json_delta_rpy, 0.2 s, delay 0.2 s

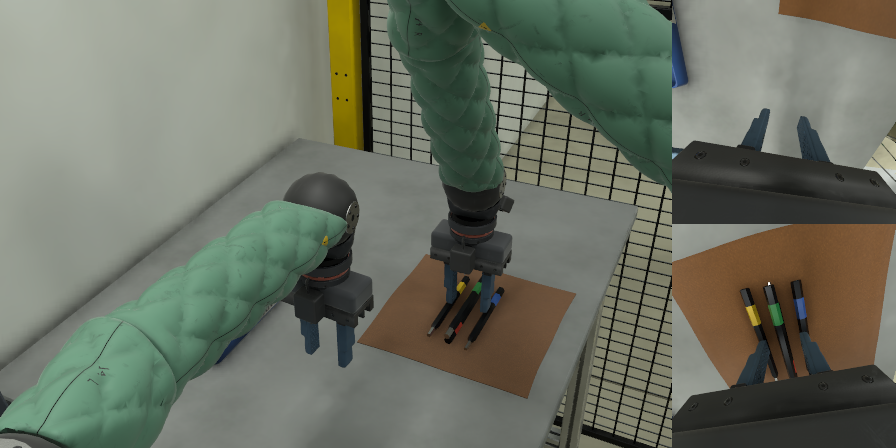R 529 -477 28, -1 0 -100, -100 8 1, 44. L 643 -213 104, 0 0 -100, -99 15 0, 40. Base. Camera 298 464 766, 37 -77 -53, -91 -41 -4

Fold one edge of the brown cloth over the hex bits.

{"right": {"position": {"x": 0.3, "y": 0.1, "z": 0.1}, "grip": 0.77}, "left": {"position": {"x": -0.1, "y": 0.0, "z": -0.5}, "rotation": {"roll": 0.0, "pitch": 0.0, "yaw": 0.2}}}
